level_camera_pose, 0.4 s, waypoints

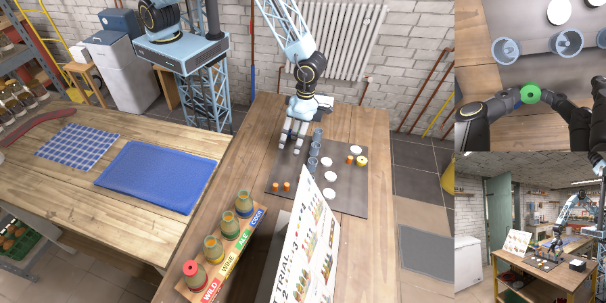R 225 696 715, -1 100 0, -50 0 -86, 27, tips 0 -26 175, 30 105 172, 0 24 177, -30 99 174. Base. Camera 776, -6 74 67, 100 8 0
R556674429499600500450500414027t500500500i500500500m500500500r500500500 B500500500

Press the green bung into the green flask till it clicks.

R540663410499600500467500406012t500525490i500498501m500462482r500497501
